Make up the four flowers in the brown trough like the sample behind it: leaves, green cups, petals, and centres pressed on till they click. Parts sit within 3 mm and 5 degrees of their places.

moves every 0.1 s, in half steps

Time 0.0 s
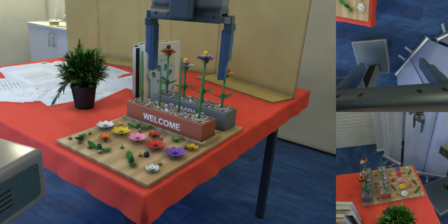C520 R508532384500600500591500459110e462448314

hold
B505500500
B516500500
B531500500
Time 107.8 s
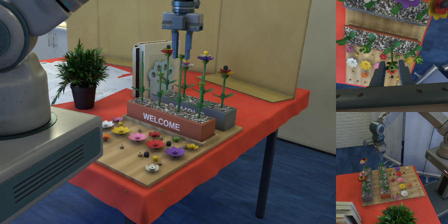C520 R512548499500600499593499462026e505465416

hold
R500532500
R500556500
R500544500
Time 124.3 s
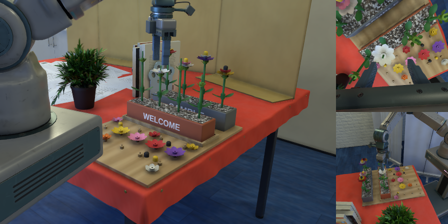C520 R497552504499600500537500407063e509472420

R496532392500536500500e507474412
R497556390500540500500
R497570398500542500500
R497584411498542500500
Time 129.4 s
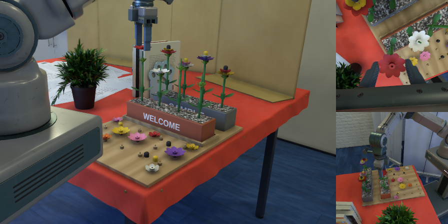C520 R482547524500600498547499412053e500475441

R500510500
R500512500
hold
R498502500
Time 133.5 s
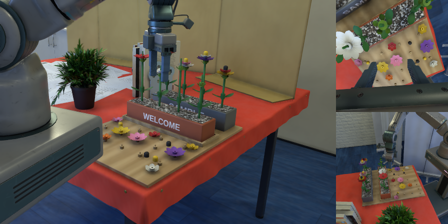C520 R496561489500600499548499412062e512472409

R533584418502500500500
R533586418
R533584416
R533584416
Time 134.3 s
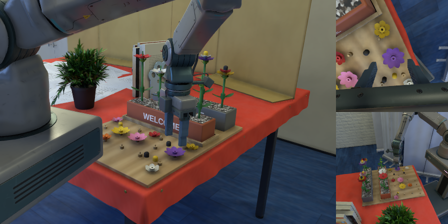C520 R509596456500600500548500412062e519486386

hold
hold
hold
hold
hold
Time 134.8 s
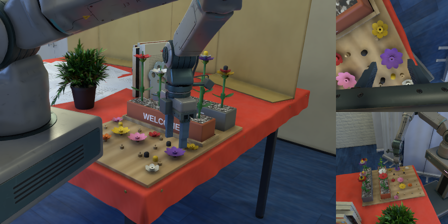C520 R509596455500600500548500412062e519486385

R502520500
R502540500
R500542500
R498532500
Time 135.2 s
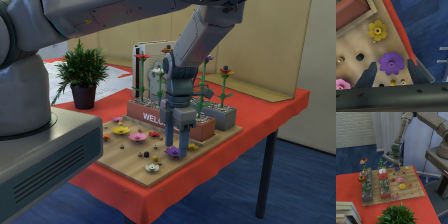C520 R509603455500600500547500412062e521490387

R498518500500502500500
hold
hold
R500498500500500500489
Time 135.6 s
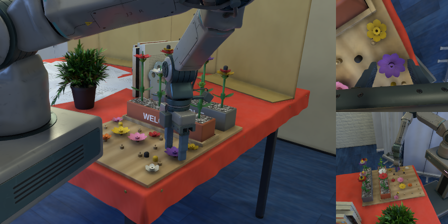C520 R509605455500600500547500412062e521492387

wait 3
R500500500500500500497
hold
hold
R500476500500500500496
R500446502500500500508
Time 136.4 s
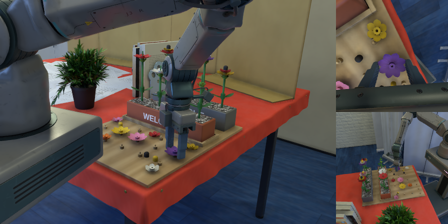C520 R509603455500600500547500412053e521491387

R499416504
R500396510
R501388518
R502388527e473444490
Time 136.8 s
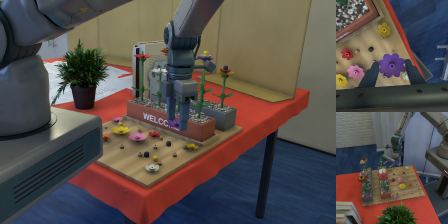C520 R509581457500600500547500412053e515477383

R502392539e479458503
R504398551
R504406565
R504416578
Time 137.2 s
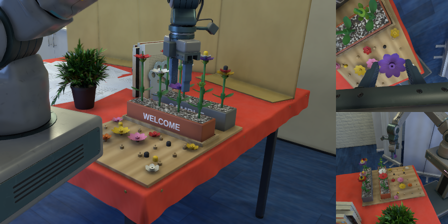C520 R510559468500600500547500412053e511468387

R505428588
R508438596
R507452602
R505468598e499520585
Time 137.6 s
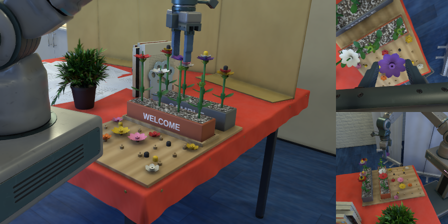C520 R512545488499600499547500412053e510467404

R505496572
R504518543
R501518518
hold
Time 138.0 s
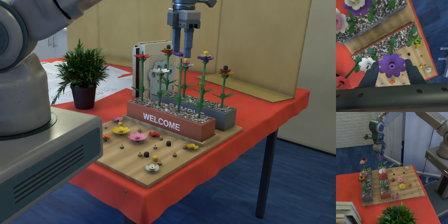C520 R512547499499600499547500412053e510472414

hold
hold
R500502500
R500506500
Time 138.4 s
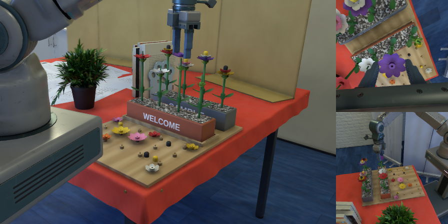C520 R512547499499600499547500412053e510472414

R500510500
R500512500
hold
hold
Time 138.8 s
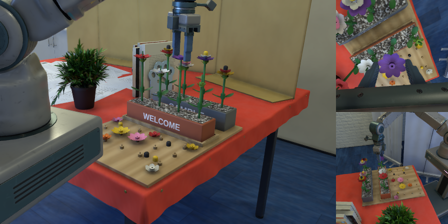C520 R512549499499600499547500412053e511473414

hold
R500520500
R500536500
R500528500
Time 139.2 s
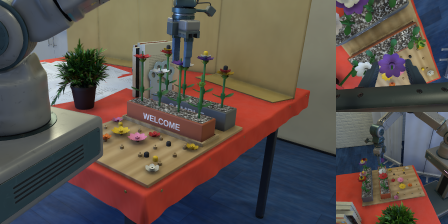C520 R512554499499600499547500412053e511474415

hold
hold
hold
R500500500500498500510
R500500500500498500509
